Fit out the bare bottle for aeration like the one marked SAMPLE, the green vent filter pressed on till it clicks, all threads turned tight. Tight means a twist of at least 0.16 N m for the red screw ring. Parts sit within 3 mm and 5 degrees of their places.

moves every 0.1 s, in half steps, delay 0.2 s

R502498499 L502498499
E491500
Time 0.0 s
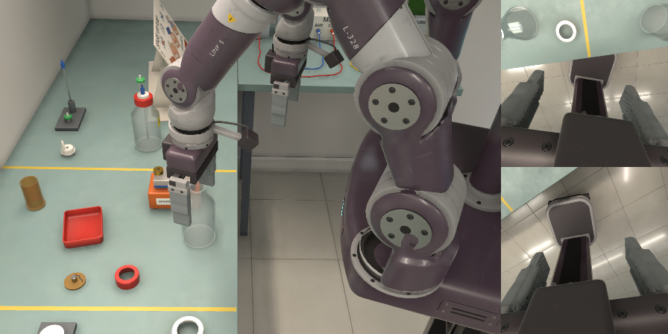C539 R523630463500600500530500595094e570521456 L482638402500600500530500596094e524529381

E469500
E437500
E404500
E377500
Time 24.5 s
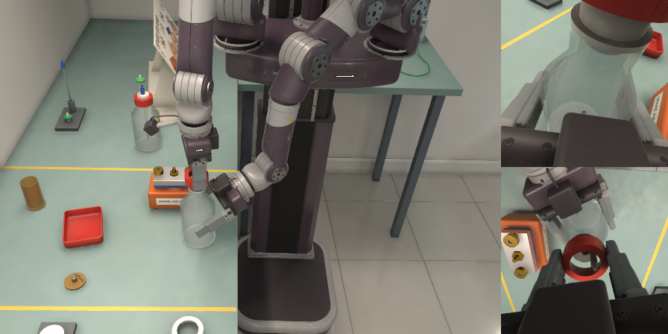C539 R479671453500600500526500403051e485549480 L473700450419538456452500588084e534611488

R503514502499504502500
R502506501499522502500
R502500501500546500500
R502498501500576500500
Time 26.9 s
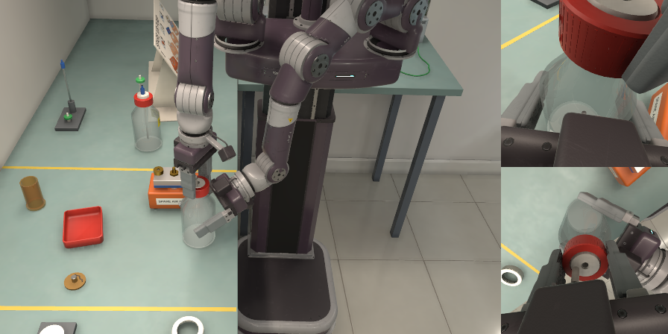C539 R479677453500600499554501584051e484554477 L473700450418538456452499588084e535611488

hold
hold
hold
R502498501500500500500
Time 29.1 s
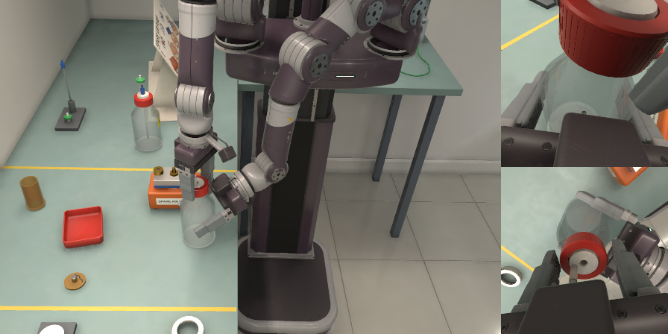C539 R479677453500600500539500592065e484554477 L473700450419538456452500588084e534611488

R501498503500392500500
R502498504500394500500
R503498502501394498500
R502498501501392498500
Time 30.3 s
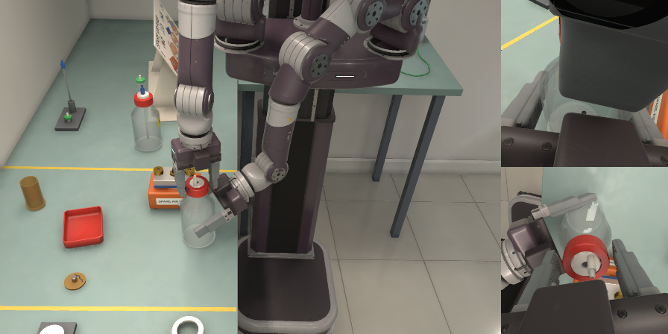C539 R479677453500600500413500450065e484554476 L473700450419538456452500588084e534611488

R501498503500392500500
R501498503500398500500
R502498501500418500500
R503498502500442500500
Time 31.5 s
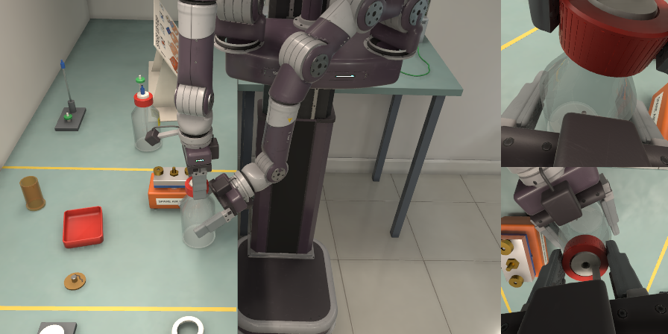C539 R479677453500600500525500403051e484554476 L473700450419538456452500588084e534611488

R503498499500526500490
R502498501497550501500
R502498501497578501500
R502498501499600502500
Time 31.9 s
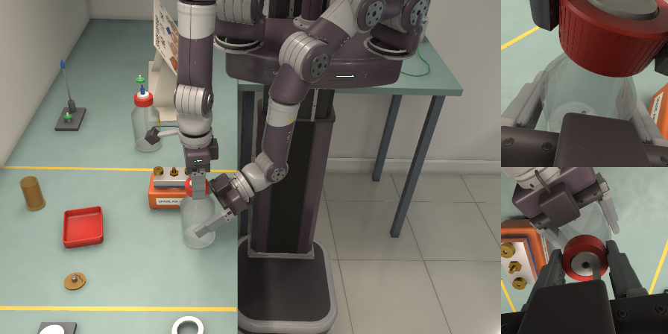C539 R479677453500600501516501401051e484554476 L473700450419538456452499588084e534611488

R502498501499608502500
R502498501499608502500
R502498501499608502500
R502498504499606502500
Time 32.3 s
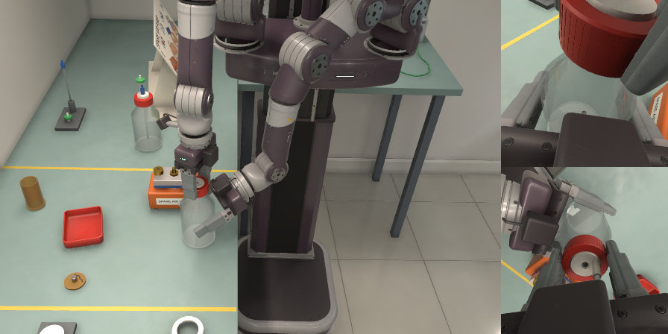C539 R479677453500600500449500414051e484554476 L473700450418538456452500588084e534611488

R502498504499608502500
R502498504500608500500
R501498503502608501500
R503500502502608501500
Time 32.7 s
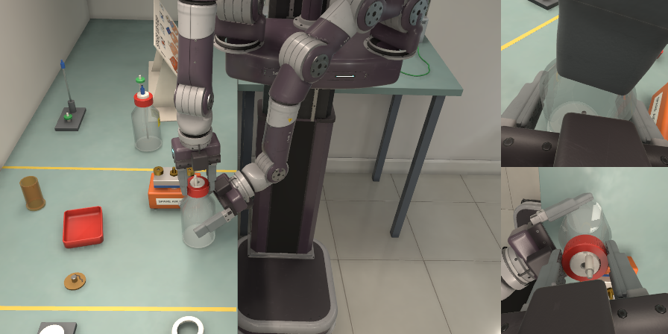C539 R479677453500600499402500479051e484554477 L473700450418537456452500588084e535611488

R503500502502610501500
R502500504500608500500
R502500504500608500500
R503500502502608501500
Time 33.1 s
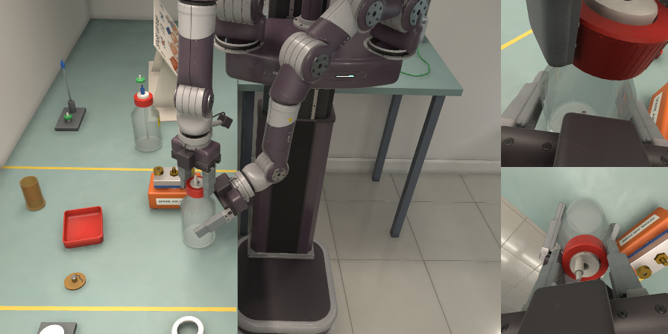C539 R479677453500600500419500559051e484554476 L473700450418537456452499588084e535611488

R503500502502608501500
R503500502500608500500
R503500502501608498500
R503500502501602498500
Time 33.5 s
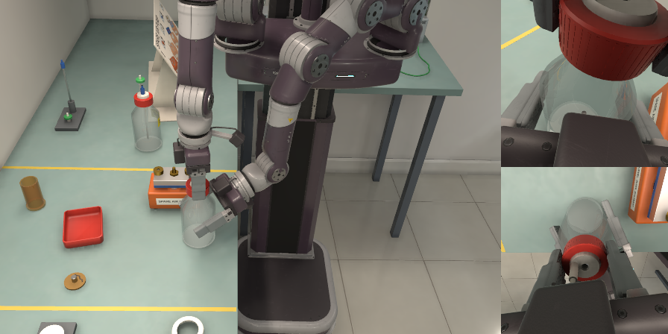C539 R479677453500600499489501599051e484554477 L473700450418538456452499588084e535611488

R505500503503582499500
R505500503503558499500
R505498503501528498500
R503498502501508498500
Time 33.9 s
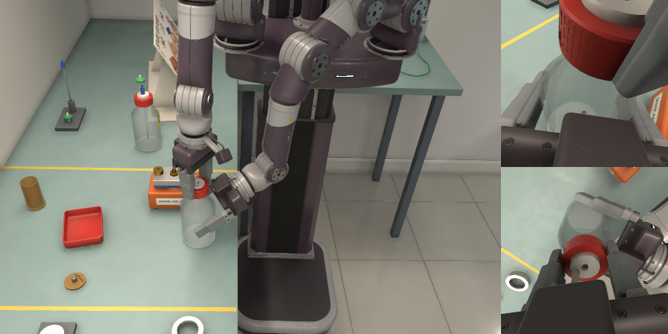C539 R479677453500600499560501580051e484555477 L473700450418538456452499588084e535611488

hold
hold
R504498500503500499514
hold
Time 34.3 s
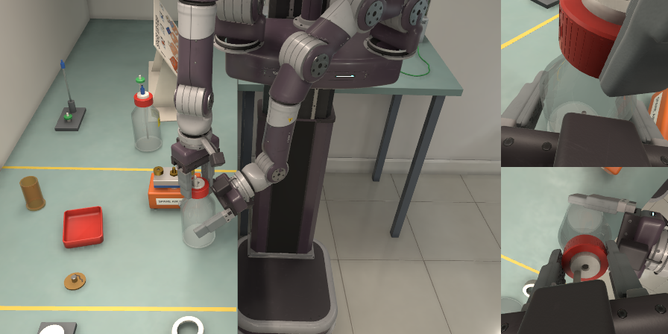C539 R479678453500600499570501571051e484555477 L473700450418538456452499588084e535611488

hold
hold
R502498504500494500500
R502498504500474500500
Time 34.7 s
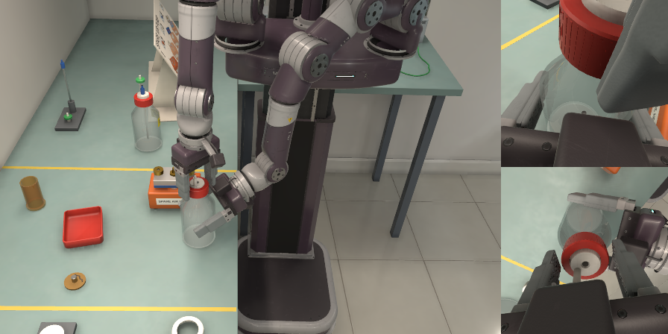C539 R479678453500600500570500571065e484555476 L473700450419538456452500588084e534611488

R502498504500448500500
R501498503500422500500
R502498501500402500500
R502498501500394500500
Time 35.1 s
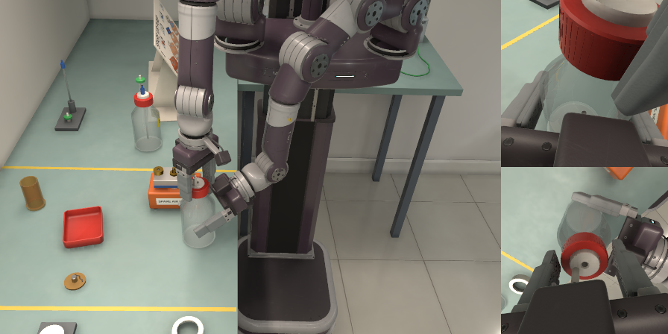C539 R479678453500600500554500584065e484555477 L473700450419538456452500588084e534611488

R503498502501390498500
R503498502501392498500
R502498501498392499500
R501498503498392499500
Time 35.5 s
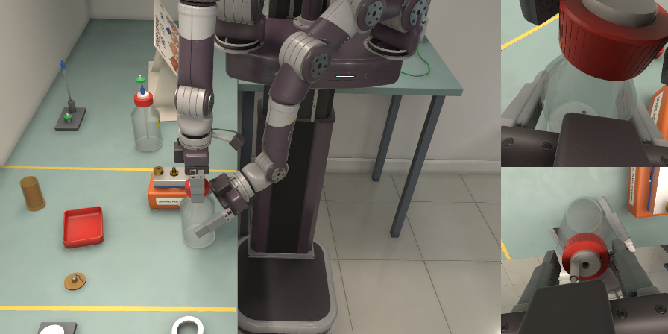C539 R479678453500600500478500598065e484555476 L473700450419538456452500588084e534611488

R501498503500392500500
R502498501500392500500
R503498502500390500500
R502498504500392500500
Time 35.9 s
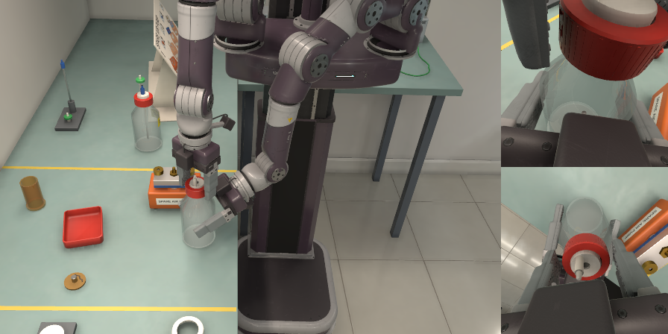C539 R479678453500600500413500550065e484555476 L473700450419538456452500588084e534611488

R501498503500392500500
R502498501500392500500
R502498501500392500500
R501498503500390500500
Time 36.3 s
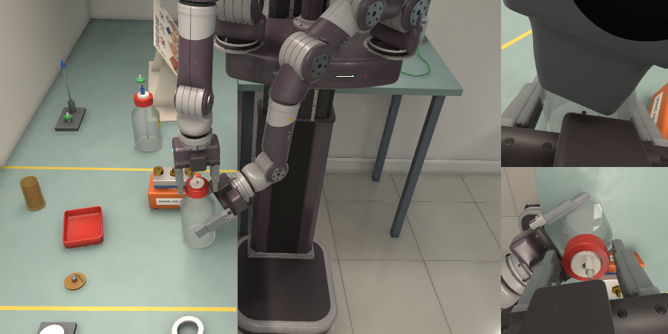C539 R479678453500600500408500460065e484555476 L473700450419538456452500588084e534611488

R502498504500392500500
R503498502500392500500
R502498501500396500500
R502498501500416500500
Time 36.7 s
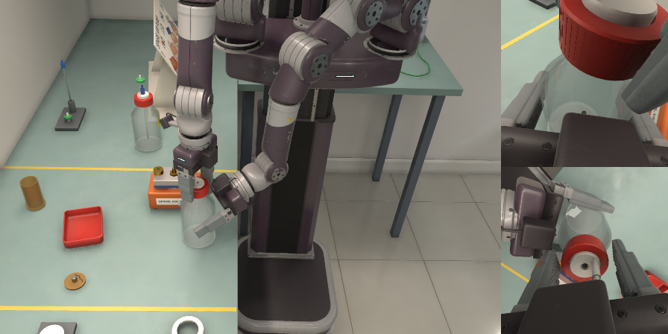C539 R479678453500600500459500409065e484555476 L473700450419538456452500588084e534611488

R501498503498442499500
R502498504498470499500
hold
hold
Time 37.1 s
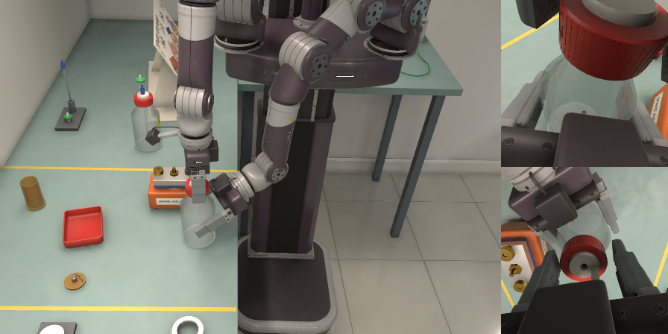C539 R479678453500600500522500402065e484555476 L473700450419538456452500588084e534611488

R502498501500500500460
R502498501500500500460
R502498501500500500460
R502496501499500502490
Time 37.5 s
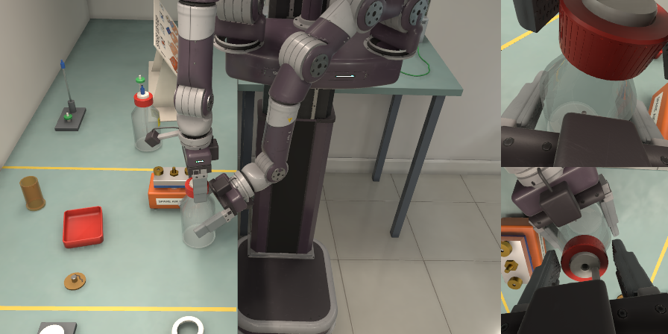C539 R479678453501600500525500403052e484555476 L473700450419538456452500588084e534611488

R502498501499506502490
R502498501500526500490
R502498501500550500500
R502498501499578502500
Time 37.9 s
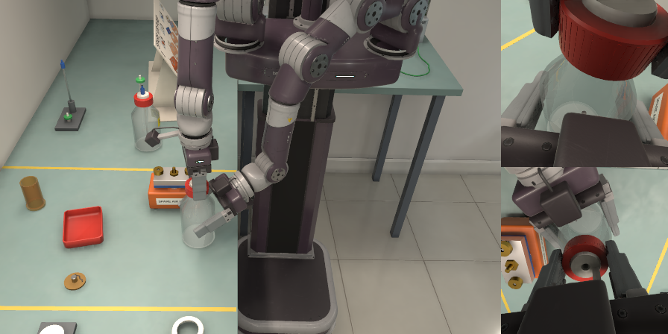C539 R479678453500600500524500403050e484555476 L473700450418538456452499588084e534611488

R503498502499600502500
R503498502499606502500
R502498501500608500500
R501498503502608501500
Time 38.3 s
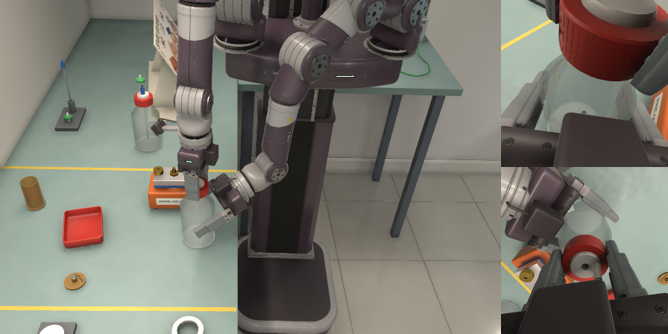C539 R479678453500600500458500409050e484555476 L473700450418537456452499588084e535611488

R502498504502608501500
R502498504502610501500
R502498504502608501500
R502498504502608501500
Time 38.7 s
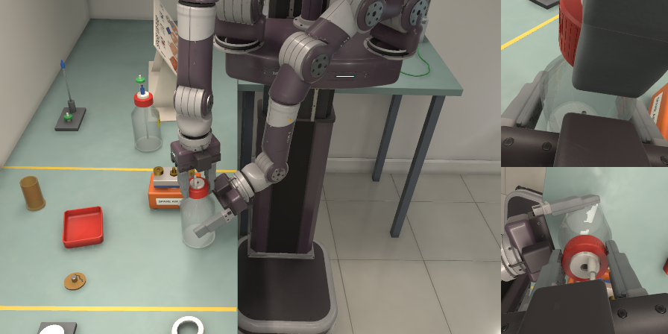C539 R479678453500600499405500469050e484555476 L473700450418538456452499588084e535611488

R502498504502608501500
R502498504501608498500
R505498503501610498500
R505498503503608499500
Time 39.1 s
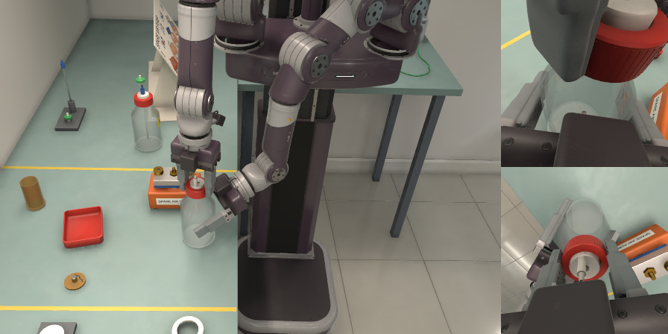C539 R479678453500600499409500540050e484555476 L473700450418538456452499588084e535611488

R505498503503606499500
R505498503501608498500
R503498502501608498500
R503498502501608498500
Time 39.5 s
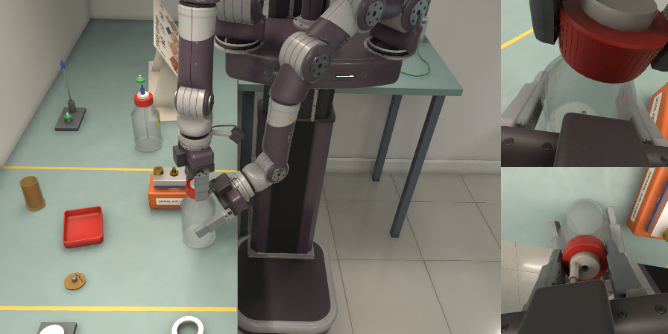C539 R479678453499600500469500595050e484555476 L473700450418538456452499588084e535611488

R503498502501606498500
R504498500500584500500
R504498500500558500500
R504498500501530498500
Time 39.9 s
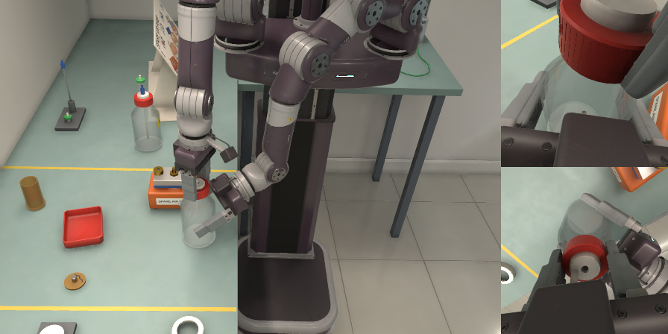C539 R479678453499600500548500588050e484555476 L473700450419538456452499588084e535611488

hold
R504498500499504497500
hold
hold
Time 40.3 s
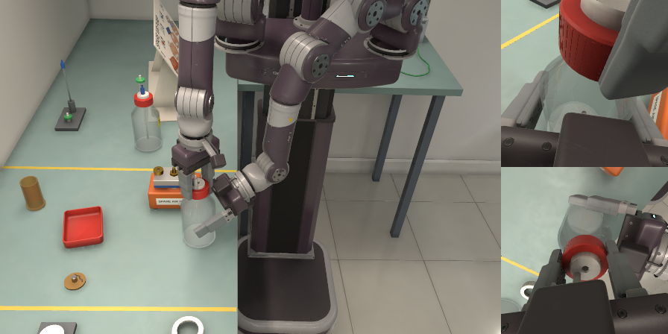C539 R479678453499600500569500572050e484555476 L473700450418538457453499588084e535611488

R502498501500500500500
hold
hold
hold
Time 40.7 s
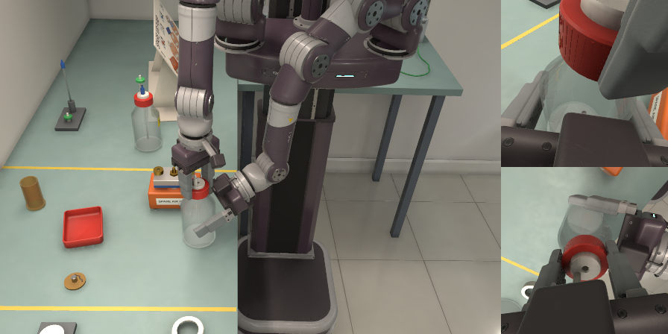C539 R479678453499600500570501572050e484555476 L473700450418538457453499588084e535611488

R502498501500500500500
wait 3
R502498501500500500516
hold
hold
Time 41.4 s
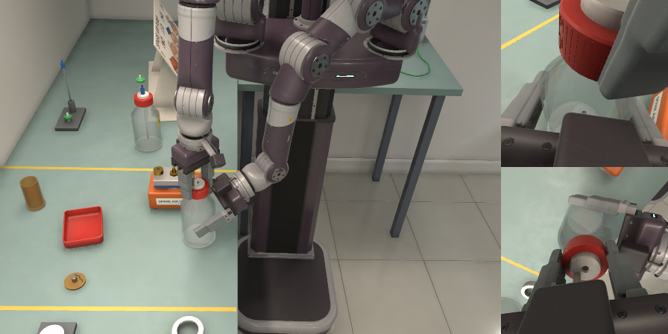C539 R478678453499600500569501572050e484555476 L473700450418538456452499588084e535611488

R502498504
hold
R503486502500502500500
R504472500
R504446500
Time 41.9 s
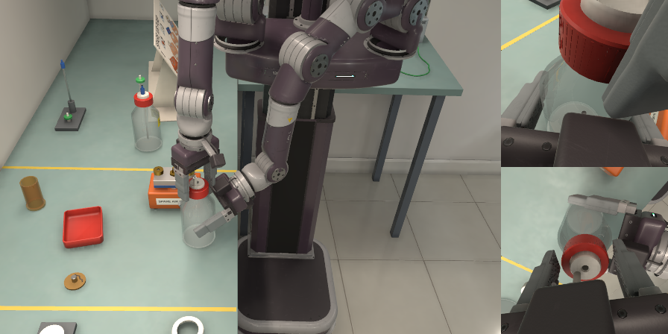C539 R478678453500600500569501572066e484555476 L473700450419538456452500588084e534611488

R502418501
R483416525500496500500
R458436554502488501500
R440456574501484503500
